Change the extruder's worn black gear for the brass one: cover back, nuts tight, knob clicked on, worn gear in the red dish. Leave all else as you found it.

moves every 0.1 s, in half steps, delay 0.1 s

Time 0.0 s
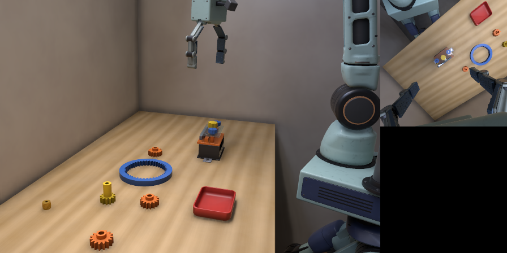C518 R512533498500600499442499418138e596461468

hold
B499502500
B498506500
B496511500
B493517500
B491523500
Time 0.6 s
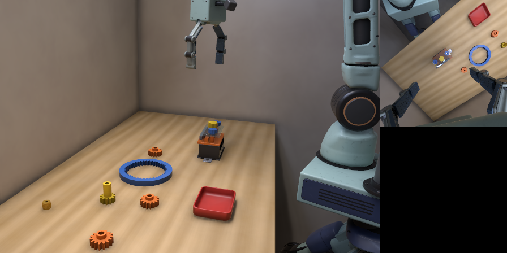C518 R512533494500600499442499418138e595461465

B489527500
B488530500
B487533499
B486535499
B486536500
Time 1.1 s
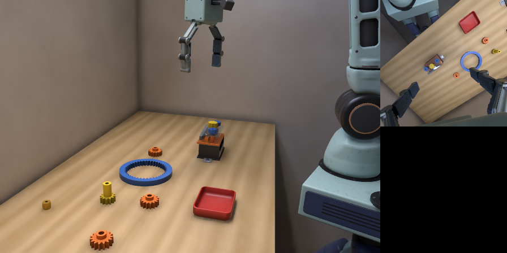C518 R507533475500600499442499418138e590461445

B486535500
B487534500
B487532500
B488530500
B490526500
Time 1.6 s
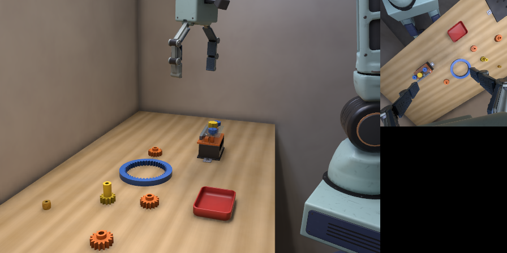C518 R502533456500600499442499418138e586461426

B492521500
B494516500
B496510499
B498504500
hold
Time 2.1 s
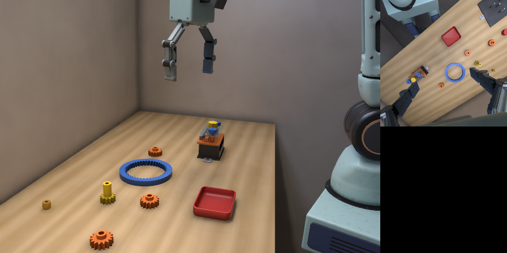C518 R500533448500600500442499418138e584461418

hold
hold
hold
R511512526500520500460
R523524552502544498460
R532536575500560500460
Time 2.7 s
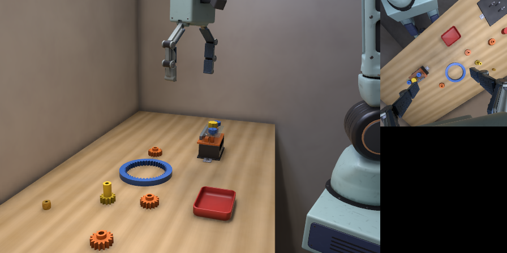C518 R502535452500600500434500425135e584461419

R537544586500570500460
R542550593500576500460
R538552590502574500460
R538558588502574500460
R535564584500572500464
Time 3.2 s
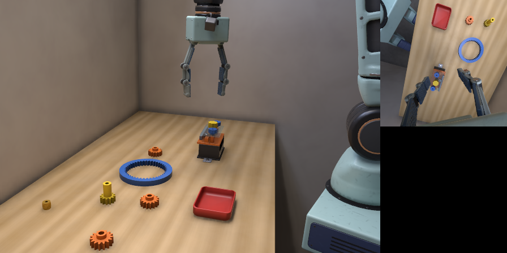C518 R512548476500600500401500483069e580462424

R531566569500560500500
R523564552502542500500
R512548528502520500500
R505530511502506500500
R502514502
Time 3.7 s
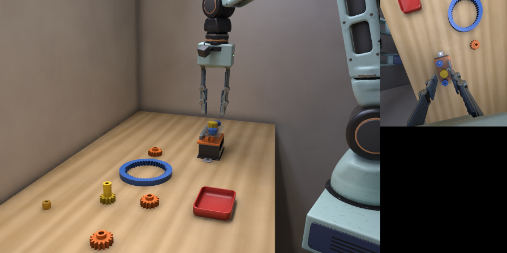C518 R518563490500600499403500524040e574464429

hold
hold
hold
R500516502
R499530504
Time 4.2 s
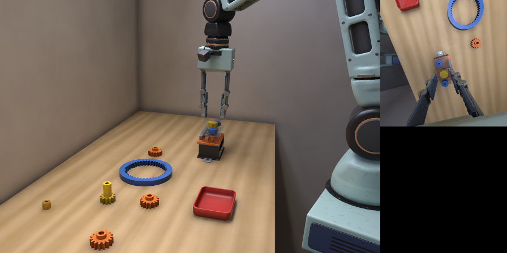C518 R519565490500600500403500524040e574464429

R500530502
R500520500
R500514500
R500510500500498500460
hold
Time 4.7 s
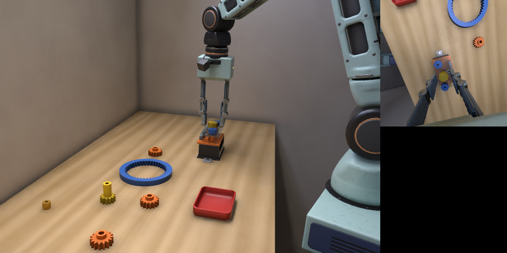C518 R519571491500600500403500524040e572465431

R500502500500500500500
hold
hold
R500492500
R500480500
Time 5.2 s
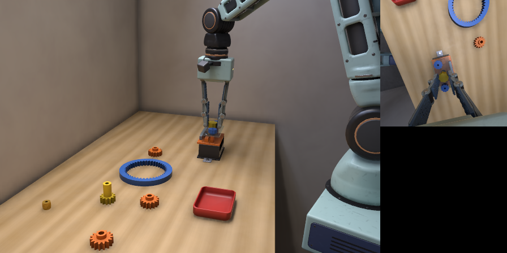C518 R519572491500600500403500523027e572465431

R500466500
R504460499
R527472492
R553482483
R574506476
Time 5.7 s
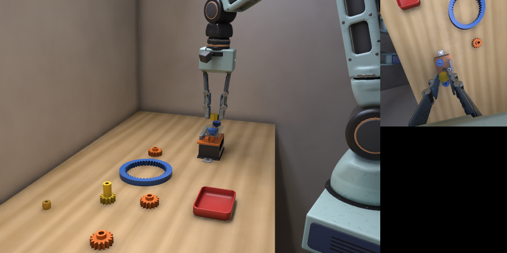C518 R522564490500600500403500523027e579462427

R580534475
R559566482
R532590488
R511596495
R502584498
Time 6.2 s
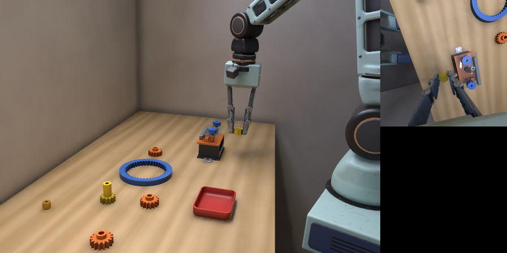C518 R537580485500600499403500524027e581462427

R500560500
R500536500
R500520500
R500512500
hold
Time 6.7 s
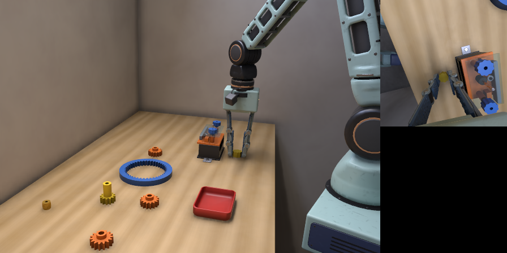C518 R538592485500600500403500523027e576464431

hold
R500500500500500500514
hold
R500496500
R500488500500504500492
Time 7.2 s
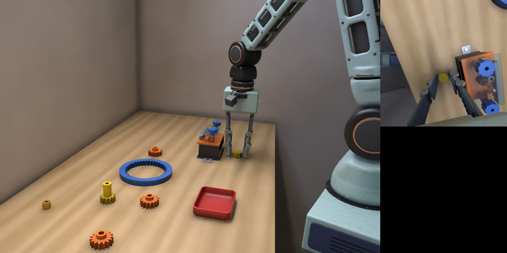C518 R538592485500600500403500523041e576464430

R500464500500530500500
R500440500500558500500
R497420504500584500500
R490414511500602500500
R470424528500608500500
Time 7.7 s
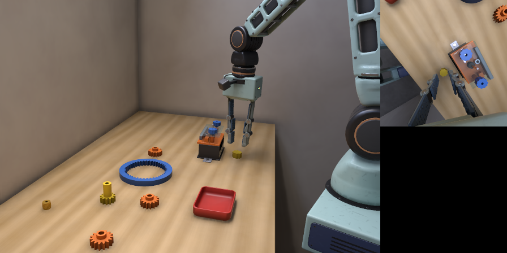C518 R537580485500600500420500560032e582462426

R454442544500608500500
R444468553500608498500
R447488551500604500500
R458500541500586500500
R474502525500562500500
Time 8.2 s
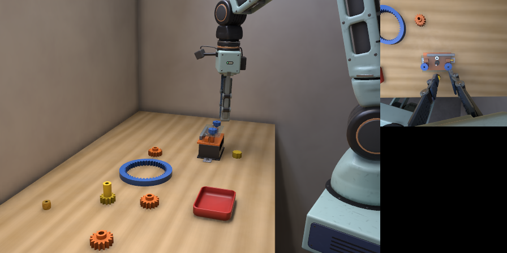C518 R526566496500600500508500600032e574464429

R486500510502532500500
R497500504502510500500
hold
hold
R500518500
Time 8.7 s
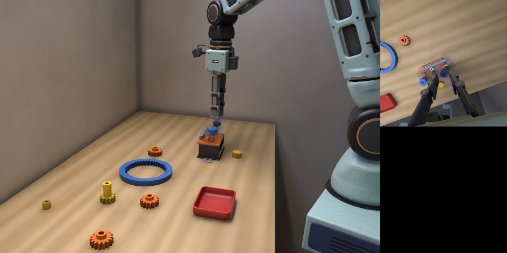C518 R522567500500600500536500593032e569466431

R500532500
R500530502
R500516500500500502468
R500508500
R500504500500494500500
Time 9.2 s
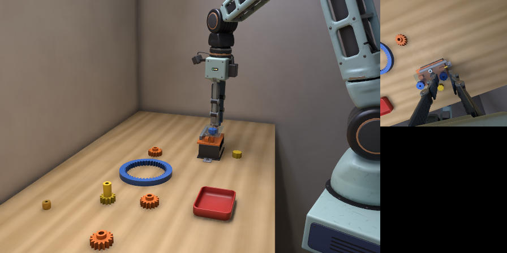C518 R522572500500600500536500593032e567467433

R500502500500462500500
R500502500500424500500
R500502500500400500500
R500502500500392500500
R500502500500390500500
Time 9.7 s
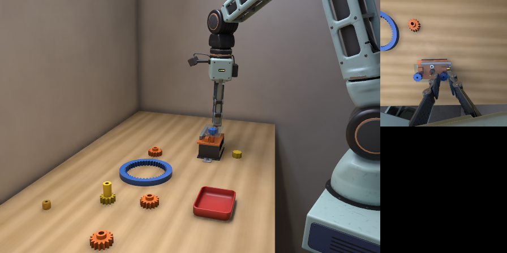C518 R522572500500600500479500598024e569466434

R500502500500390500500
R500502500500390500500
R500502500500388498500
R500502502500388500500
R500502502500388500500
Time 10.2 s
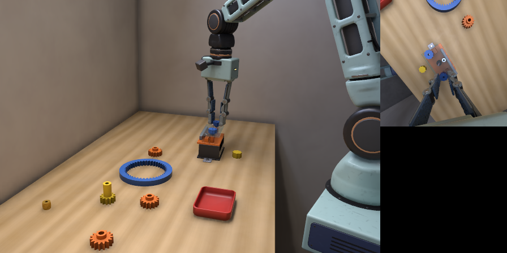C518 R522572500500600500405500531024e572466436

R500502502500390498500
R500500502500390498500
R500500502500388500500
R500500502500388498500
R500500502500388498500
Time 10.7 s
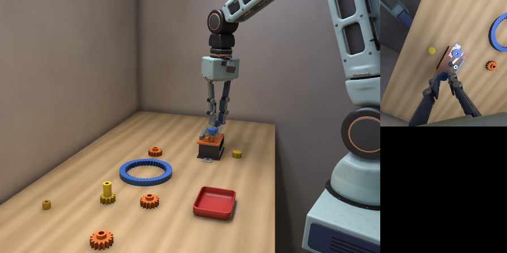C518 R522572500500600500426500433024e574466438

R500500502500390500500
R500500502500390500500
R500500502500390500500
R498500502500388500500
R498500502500390500500
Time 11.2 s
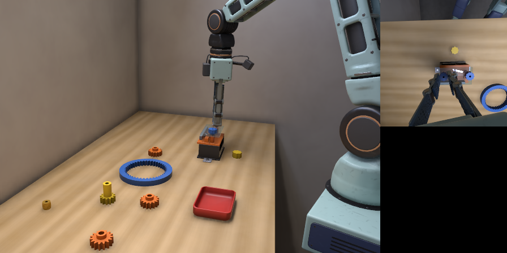C518 R522572500500600500520500402024e576466439

R498500502500390498500
R500500502500388498500
R500500502498388500500
R500500502498392500500
R500500500500396498500
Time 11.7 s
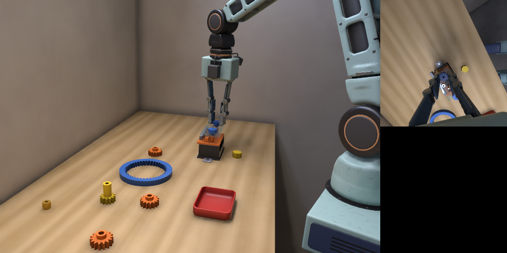C518 R522572500500600500591500459024e578466441

R500500500500408498500
R500500500500446498500
R500500500500482500500
hold
hold
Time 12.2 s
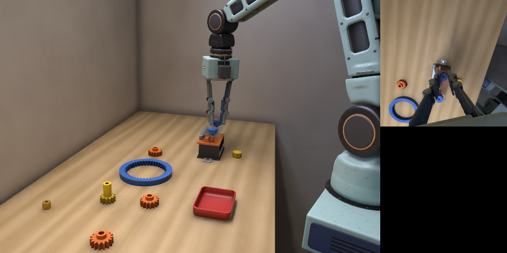C518 R522572500500600500598500521024e579466442

R500500500500538500510
R500500500500576500508
R500500500500598500500
R500500500500608500500
R500500500500610500500
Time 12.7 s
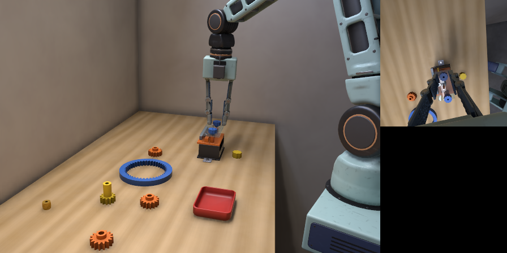C518 R522572500500600500593500464032e578466441

R500500500500610500500
R500500500500612500500
R500502500500610500500
R500502500500610500500
R500500500500610500500
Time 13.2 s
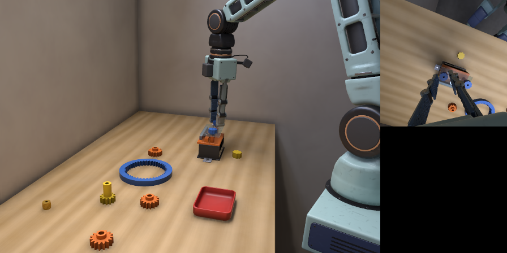C518 R522572500500600500516500401032e575466439

R500500500500610500500
R500500500500610500500
R500500500500610500500
R500500500500612500500
R500500500500612500500
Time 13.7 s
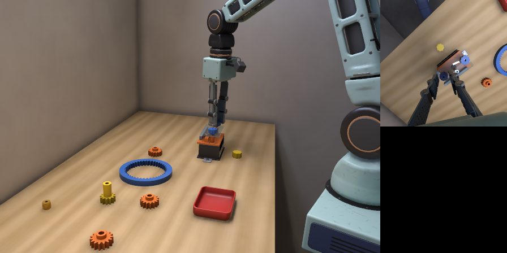C518 R522572500500600500431500428032e574466438

R500500500500610500500
R500500500500610500500
R500500500500610500500
R498500500500610500500
R500500500500610500500
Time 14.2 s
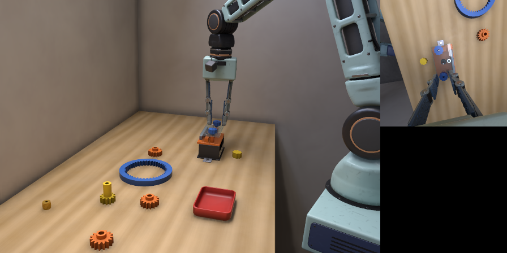C518 R522572500500600500406500535032e571466436

R500500498500610500500
R500500498500610500500
R500500500500610500500
R500500500500610500500
R500500500500602498500
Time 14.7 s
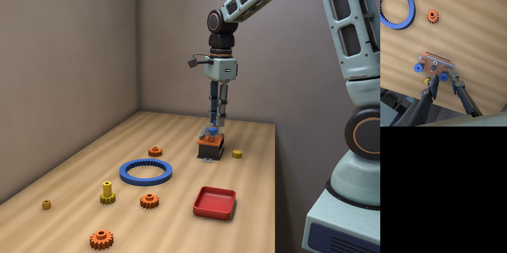C518 R522572500499600500483500598032e568466434

R500502500500588498468
R500502500502556500500
R500500500502516500500
R500498500500466500500
R500498500500426500500
